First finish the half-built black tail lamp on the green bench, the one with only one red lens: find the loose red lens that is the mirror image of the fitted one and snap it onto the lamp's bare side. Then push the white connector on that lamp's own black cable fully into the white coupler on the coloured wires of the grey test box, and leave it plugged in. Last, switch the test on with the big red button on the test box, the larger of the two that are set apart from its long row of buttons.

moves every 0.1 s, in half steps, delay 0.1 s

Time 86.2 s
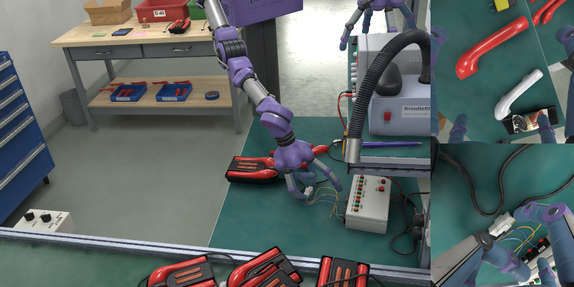C532 R544723524530594484578466448055t500535622i537500679m500610679r463500679 L610624573500600500400500494196t500610679i610500679m500390679r390500679

hold
Ri493500501r507500501
hold
Ri493500501r507500501
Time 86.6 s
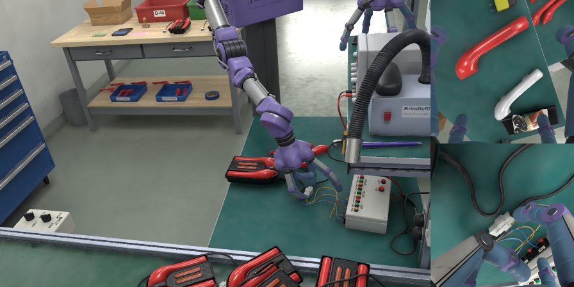C532 R544723524530594484578466448055t500535622i534500680m500610679r466500680 L610624573500600500400500494196t500610679i610500679m500390679r390500679

Ri490500499r509500499
hold
hold
Ri489499496r506499498
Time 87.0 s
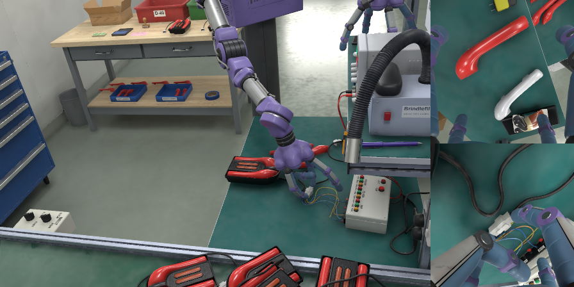C532 R544723524531594484578466448056t500534622i531501682m500610679r469501681 L610624573500600500400500494196t500610679i610500679m500390679r390500679

Ri485498493r509499496
Rr513499494
Rr515499493
hold
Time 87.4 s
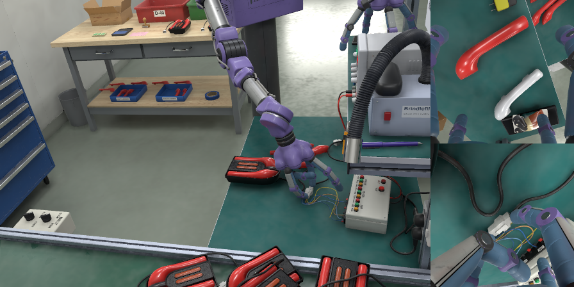C532 R544723524531594484578466448055t500535622i530500681m500610679r470500681 L610624573500600500400500494196t500610679i610500679m500390679r390500679

hold
Rr514499494
hold
Ri486499494
